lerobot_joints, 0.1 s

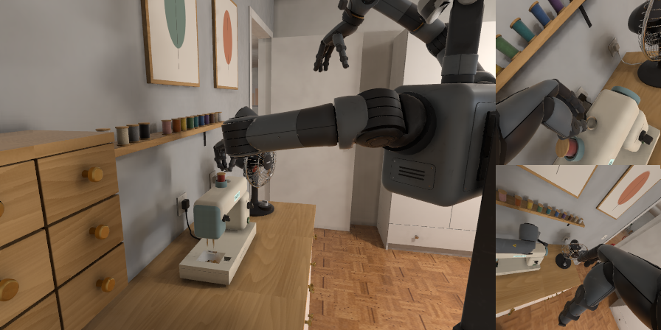R joints 128 60 -71 92 -80 98 -118, 438 -5 681, 0 0 -100, 100 0 0, 96, tips 17 -13 122, 29 106 124, 6 107 125, -18 107 121. L joints 62 56 -62 90 44 -73 72, 716 243 319, 3 2 -100, -94 -35 -4, 13, tips 17 -31 123, 25 -60 125, 6 -60 125, -13 -42 57. Torso joints 847. Camera -319 765 585, 84 -50 -22, -51 -86 -1
{"right_j1.pos": 128.2, "right_j2.pos": 59.7, "right_j3.pos": -71.5, "right_j4.pos": 92.3, "right_j5.pos": -80.5, "right_j6.pos": 97.8, "right_j7.pos": -117.5, "right_grip.pos": 100, "right_thumb_x.pos": 16.8, "right_thumb_y.pos": -12.7, "right_thumb_z.pos": 121.9, "right_index_x.pos": 29.1, "right_index_y.pos": 105.9, "right_index_z.pos": 123.5, "right_middle_x.pos": 5.6, "right_middle_y.pos": 107.0, "right_middle_z.pos": 124.6, "right_ring_x.pos": -18.0, "right_ring_y.pos": 106.8, "right_ring_z.pos": 121.1, "left_j1.pos": 62.3, "left_j2.pos": 56.4, "left_j3.pos": -61.8, "left_j4.pos": 90.4, "left_j5.pos": 43.8, "left_j6.pos": -72.7, "left_j7.pos": 71.7, "left_grip.pos": 13, "left_thumb_x.pos": 16.9, "left_thumb_y.pos": -30.7, "left_thumb_z.pos": 123.3, "left_index_x.pos": 24.7, "left_index_y.pos": -60.2, "left_index_z.pos": 125.0, "left_middle_x.pos": 5.6, "left_middle_y.pos": -59.8, "left_middle_z.pos": 124.6, "left_ring_x.pos": -13.5, "left_ring_y.pos": -41.9, "left_ring_z.pos": 56.7, "t1.pos": 846.8}

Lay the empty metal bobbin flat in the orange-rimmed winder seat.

{"right_j1.pos": 128.2, "right_j2.pos": 59.8, "right_j3.pos": -71.5, "right_j4.pos": 92.3, "right_j5.pos": -80.5, "right_j6.pos": 97.8, "right_j7.pos": -117.5, "right_grip.pos": 100, "right_thumb_x.pos": 16.8, "right_thumb_y.pos": -12.7, "right_thumb_z.pos": 121.9, "right_index_x.pos": 29.1, "right_index_y.pos": 105.9, "right_index_z.pos": 123.5, "right_middle_x.pos": 5.6, "right_middle_y.pos": 107.0, "right_middle_z.pos": 124.6, "right_ring_x.pos": -18.0, "right_ring_y.pos": 106.8, "right_ring_z.pos": 121.1, "left_j1.pos": 62.1, "left_j2.pos": 56.1, "left_j3.pos": -62.0, "left_j4.pos": 90.0, "left_j5.pos": 43.5, "left_j6.pos": -72.4, "left_j7.pos": 71.8, "left_grip.pos": 0, "left_thumb_x.pos": 17.6, "left_thumb_y.pos": -37.7, "left_thumb_z.pos": 121.7, "left_index_x.pos": 24.7, "left_index_y.pos": -56.0, "left_index_z.pos": 123.7, "left_middle_x.pos": 5.6, "left_middle_y.pos": -57.0, "left_middle_z.pos": 123.2, "left_ring_x.pos": -13.3, "left_ring_y.pos": -41.2, "left_ring_z.pos": 57.5, "t1.pos": 846.7}
